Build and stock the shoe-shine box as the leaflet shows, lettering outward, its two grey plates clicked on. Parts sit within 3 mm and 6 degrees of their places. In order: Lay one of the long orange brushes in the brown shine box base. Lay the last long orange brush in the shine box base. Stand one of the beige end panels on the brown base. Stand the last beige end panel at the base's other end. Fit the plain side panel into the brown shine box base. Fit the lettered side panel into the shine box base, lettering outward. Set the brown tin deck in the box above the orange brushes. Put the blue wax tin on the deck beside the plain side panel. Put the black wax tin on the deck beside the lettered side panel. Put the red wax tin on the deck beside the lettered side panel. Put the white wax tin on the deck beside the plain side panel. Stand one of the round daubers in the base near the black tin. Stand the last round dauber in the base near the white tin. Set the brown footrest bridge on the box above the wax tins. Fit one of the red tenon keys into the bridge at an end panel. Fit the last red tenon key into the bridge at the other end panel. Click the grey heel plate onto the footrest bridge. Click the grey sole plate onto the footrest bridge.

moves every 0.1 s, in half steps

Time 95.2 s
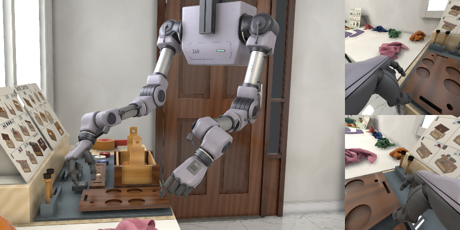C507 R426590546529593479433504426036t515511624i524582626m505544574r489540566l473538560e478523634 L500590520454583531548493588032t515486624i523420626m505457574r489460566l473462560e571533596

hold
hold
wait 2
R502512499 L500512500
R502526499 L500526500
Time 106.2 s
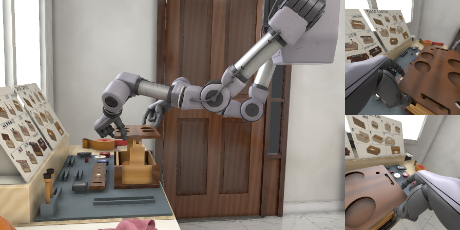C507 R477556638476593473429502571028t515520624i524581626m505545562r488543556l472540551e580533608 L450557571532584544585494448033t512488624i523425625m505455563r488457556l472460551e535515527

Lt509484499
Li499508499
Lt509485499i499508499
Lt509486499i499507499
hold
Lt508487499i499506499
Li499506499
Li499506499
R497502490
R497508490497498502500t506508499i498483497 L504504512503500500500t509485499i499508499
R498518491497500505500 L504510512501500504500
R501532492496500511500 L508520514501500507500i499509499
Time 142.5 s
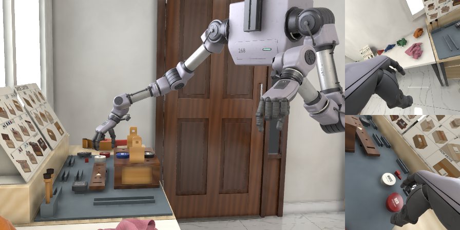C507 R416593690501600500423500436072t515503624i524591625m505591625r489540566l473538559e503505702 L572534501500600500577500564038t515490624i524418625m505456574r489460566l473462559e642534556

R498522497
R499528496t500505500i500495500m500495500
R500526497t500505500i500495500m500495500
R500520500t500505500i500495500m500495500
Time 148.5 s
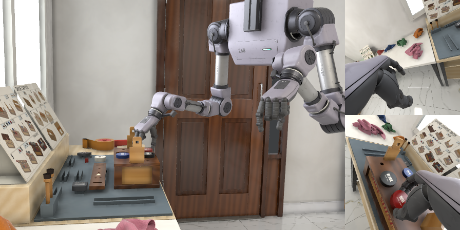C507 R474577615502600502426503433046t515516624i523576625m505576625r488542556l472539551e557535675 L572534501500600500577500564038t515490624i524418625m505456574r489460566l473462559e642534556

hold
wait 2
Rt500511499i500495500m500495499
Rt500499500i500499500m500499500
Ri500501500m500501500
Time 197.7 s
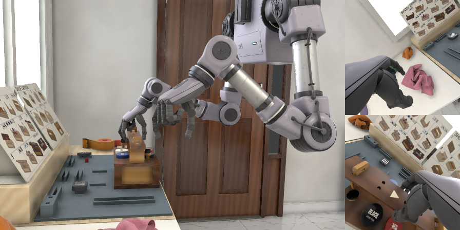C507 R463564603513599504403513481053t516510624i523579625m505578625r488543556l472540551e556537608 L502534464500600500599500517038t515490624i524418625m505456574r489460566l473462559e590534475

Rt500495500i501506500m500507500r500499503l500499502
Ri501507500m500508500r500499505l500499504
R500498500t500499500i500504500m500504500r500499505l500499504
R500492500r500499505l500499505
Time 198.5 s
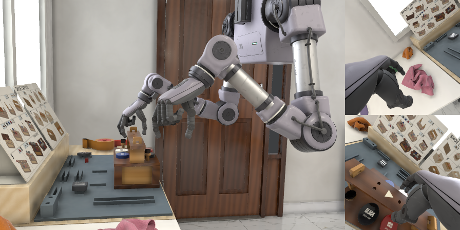C507 R462558607512599503403512481063t516508624i524585625m505585625r489540565l473538559e554537615 L502534463500600500599500517038t515490624i524418625m505456574r489460566l473462559e590534475

R482458586499500506500
R480464597498500507500
R478472601498500507500
R478486604498500507500
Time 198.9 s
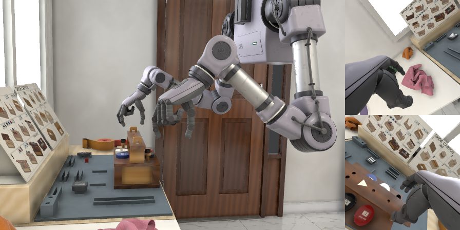C507 R457550627508600502402508481063t516508624i524585625m505585625r489540566l473538559e553526649 L502534464499600500599500517038t515490624i524418625m505456574r489460566l473462559e591534475

R477502606496502508500
R477524603496502508500
R481546595498500507500
R484568576499500506500
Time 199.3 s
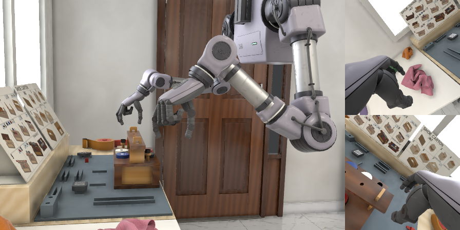C507 R453555649503600500402503481063t516508624i524585625m505585625r489540566l473538559e555507672 L502534464499600500599500517038t515490624i524418625m505456574r489460566l473462559e591534475

R487586561499500506500
R491600543
R494608531500500503500
R497600515
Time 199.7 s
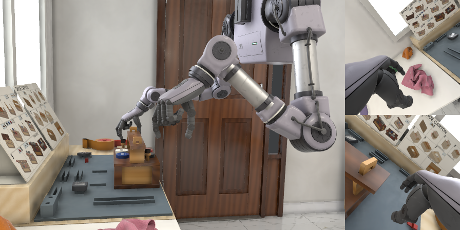C507 R450575660500600499402500481063t516508624i524585625m505585625r489540566l473538559e554514665 L502534464500600500599500517038t515490624i524418625m505456574r489460566l473462559e590534475

R499592508
R500572503
R499544498
R500522500
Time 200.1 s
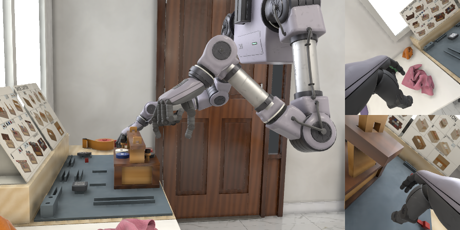C507 R450590661500600499402500481063t516508624i524585625m505585625r489540566l473538559e551521657 L502534463500600500599501517038t515490624i524418625m505456574r489460566l473462559e590534476

hold
hold
hold
hold
Rt499497500i500504501m500493498
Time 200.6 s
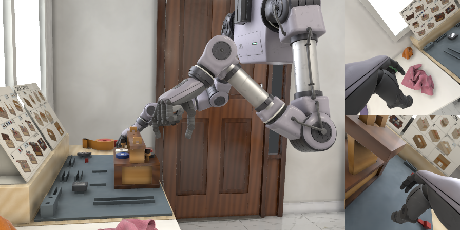C507 R450591661500600499402500481063t516508624i524586625m505585625r489540566l473538559e551521656 L502534464500600500599500517038t515490624i524418625m505456574r489460566l473462559e590534475

Rt499491500i501511501m500474486
Rt500484500i502516500m500464468
Rt500484498i501514498m500469457
Rm500485465
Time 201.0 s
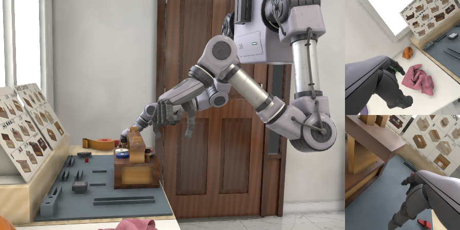C507 R450591661500600499402500481069t515490624i526602626m505545586r489540566l473538559e551521656 L502534464500600500599500517038t515490624i524418625m505456574r489460566l473462559e590534475

Rt500496499
hold
hold
B502500498
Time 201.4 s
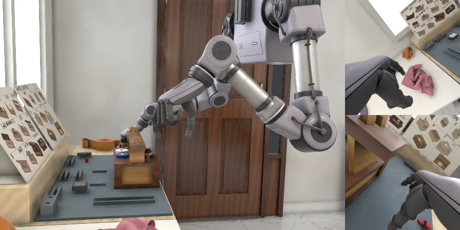C507 R450591661500600499402500481069t515488623i525601626m505544575r489540566l473538559e551521656 L502534464500600500599500517038t515490624i524418625m505456574r489460566l473462559e590534475

B511498490
R499500498 B525495477
B539491462
B549489453
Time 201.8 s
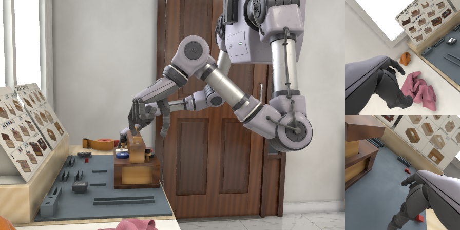C507 R447591672500600499401500490069t515488623i525601626m505544575r489540566l473538559e548521658 L482534471499600500600501509038t515490624i524418625m505456574r489460566l473462559e576534475

B554487448
B553487449
B548489454
B538492464
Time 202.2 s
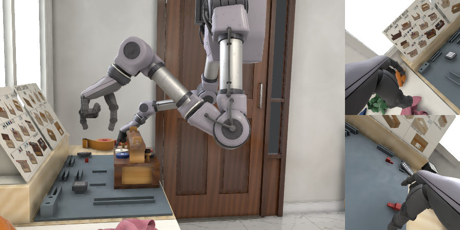C507 R443591694499600499400499504069t515488623i525601626m505544575r489540566l473538559e541521665 L448534489499600500600501494038t515490624i524418625m505456574r489460566l473462559e540534480

B524495477
hold
hold
hold
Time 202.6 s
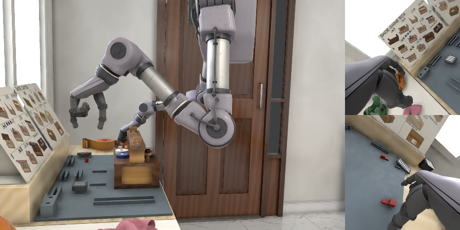C507 R443591697500600499400500507069t515488623i525601626m505544575r489540566l473538559e539521666 L443534493500600500600500491038t515490624i524418625m505456574r489460566l473462559e531534482

hold
hold
hold
hold
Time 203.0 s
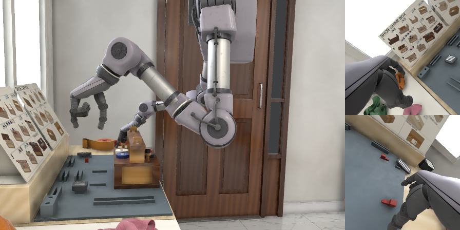C507 R443591697500600499400500507069t515488623i525601626m505544575r489540566l473538559e539521666 L443534493500600500600500491038t515490624i524418625m505456574r489460566l473462559e531534482

hold
R500504503t500503501i500501500
R501508504t500507502i500497500
R501510502t500510501i499494500
R501508502t500511500i499491499
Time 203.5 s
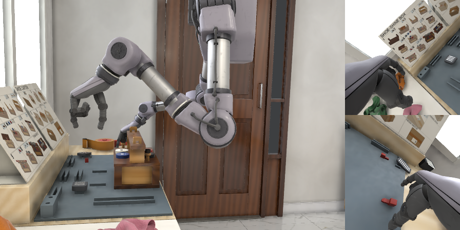C507 R443593697500600499400500507060t515495625i525597626m505544575r489540566l473538559e538521666 L443534493500600500600500491038t515490624i524418625m505456574r489460566l473462559e531534482

R500504503501502502500t500510499i499490499
Rt500509500i499490500
R500500500500500500500t500510500i499490500
Rt500511500i499490500
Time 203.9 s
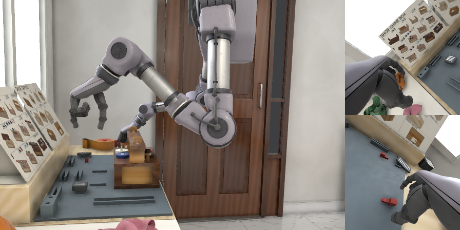C507 R443593698499600499400499508041t515507624i524584626m505544575r489540566l473538559e538522666 L443534493500600500600500491038t515490624i524418625m505456574r489460566l473462559e531534482

Rt500511500i499490500
Rt500508500i500495500
Rt500501500i500496500
Rt500501500
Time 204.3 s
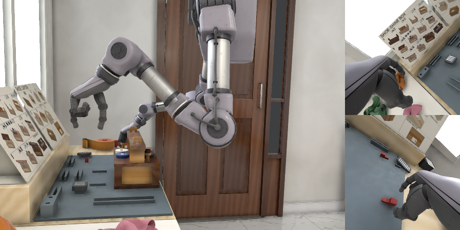C507 R443593698499600499400499507027t515517624i523575626m505544575r489540566l473538559e538521666 L443534493500600500600500491038t515490624i524418625m505456574r489460566l473462559e531534482

Ri500497500
Rt501513498i499486497m500500498r500500499l500500498
R500502500t500502500i500498500m500500499r500500501l500499500
R500504500t500503500i500499500
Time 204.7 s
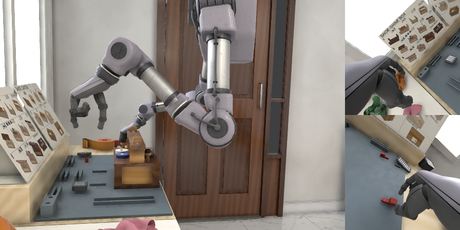C507 R443593698499600499400499507017t515523624i522567625m505544573r489540566l473537559e538522666 L443534493500600500600500491038t515490624i524418625m505456574r489460566l473462559e531534482

R499508498500502500500t500502501i500499502m500500501l500500501
R499516498499504498500i500497500
R499522498500504497500t500504500i500496500
R499522498t499505500i499494500
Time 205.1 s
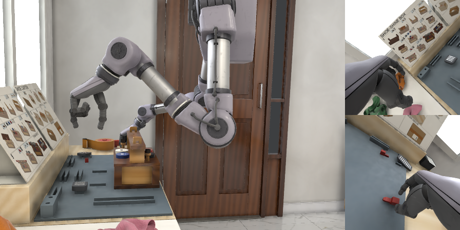C507 R443597698501600499400501510013t515526624i522565625m505544574r489540566l473538559e536523664 L443534493499600500600501491038t515490624i524418625m505456574r489460566l473462559e531534482

R500522497t500505500i500496500
R500516500t500505500i500495500
R500512500t500505500i499494500
R500508500t500505500
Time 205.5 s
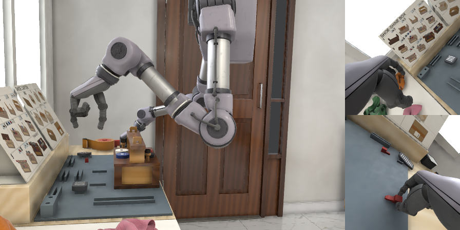C507 R443600697501600500400501510005t515532625i521559626m505544574r489540566l473538559e534524662 L443534493499600500600501491038t515490624i524418625m505456574r489460566l473462559e531534482

R500506500t500503499i500497499
R500504500t501509497i499491496m500500498r500500498l500500499
Rt502515494i499485493m500500497r500500497l500500497
Rt503517494i499484493m500500497r500500497
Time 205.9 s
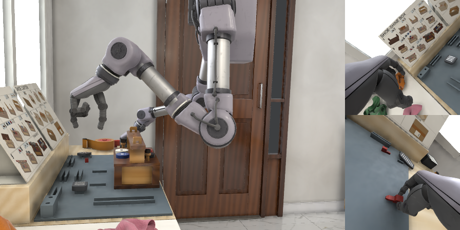C507 R443601697501600500400501510003t514533624i521558625m505544572r489540564l473538558e534524662 L443534493500600500600500491038t515490624i524418625m505456574r489460566l473462559e531534482

Rt503517494i498484493m500500497r500500497l500500498
Rt504517495m500500497r500500497l500500498
Rm500500497r500500497l500500498
Rm500500497r500500497l500500498
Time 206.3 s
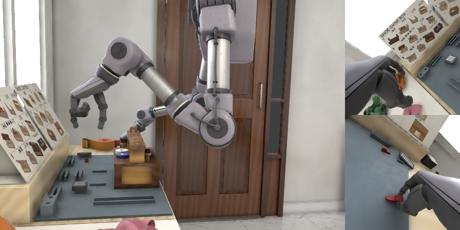C507 R443601697501600500400501510002t513533624i521558625m505544568r489540560l473538555e534524661 L443534493500600500600500491038t515490624i524418625m505456574r489460566l473462559e531534482

hold
R500498500m500500497r500501497l500501498
R500488500
R502476499m500500497r500501498l500501498
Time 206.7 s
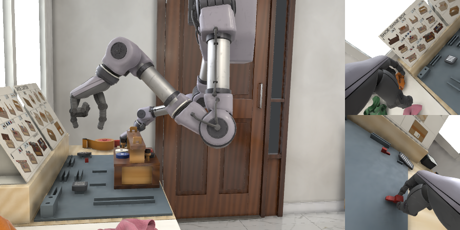C507 R443599697501600500400501510002t513533624i521558625m505544565r488541557l473539553e535524662 L443534493500600500600500491038t515490624i524418625m505456574r489460566l473462559e531534482

R502454496
R503430490t505517494m500501498r500501499l500501498
R505414481500502500500
R509406467
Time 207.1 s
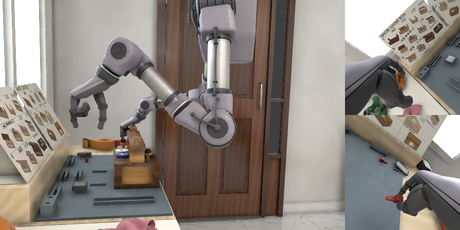C507 R444583694500600500401500511003t514534624i521558625m505545563r488542556l472540551e542520667 L443534493500600500600500491038t515490624i524418625m505456574r489460566l473462559e531534481

R514410453497502500500
R515412442497504500500
R516422434
R520430425497502500500
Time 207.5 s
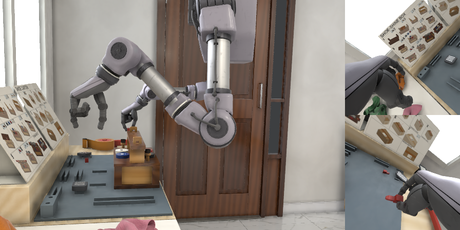C507 R447565681500600499401500513002t514534624i521558625m505545563r488542556l472540551e552514673 L443534493500600500600500491038t515490624i524418625m505456574r489460566l473462559e531534481

R524436417497504500500
R524448414498504497500
R524458404498504497500
R522472406497504500500t506516495i499483493l500501500
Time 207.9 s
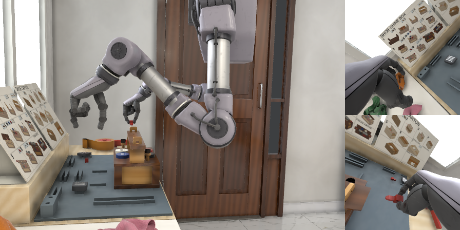C507 R452554661501600498401501516003t514534624i521558625m505545563r488542556l472540551e556519666 L443534493500600500600500491038t515490624i524418625m505456574r489460566l473462559e531534482

R521490414497504500500
R519508431499504498500
R510518458
R505522483
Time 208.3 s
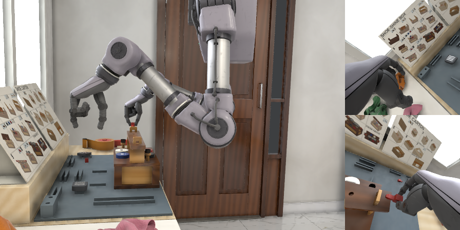C507 R455555649501600497402501519003t516533624i521558625m505545563r488542556l472540551e556531642 L443534492500600500600500491038t515490624i524418625m505456574r489460566l473462559e531534482

R502516499
R500506500
hold
hold
Rt503517494
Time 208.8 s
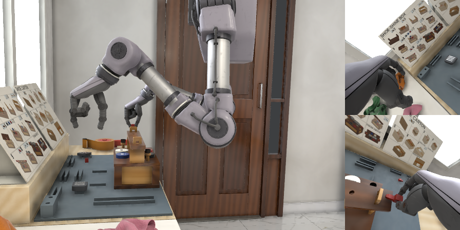C507 R456557649501600497402502518003t516533624i521558625m505545563r488542556l472540551e557532640 L443534493500600500600500491038t515490624i524418625m505456574r489460566l473462559e531534482

hold
hold
R500502497500494500500
R499504496502488499500
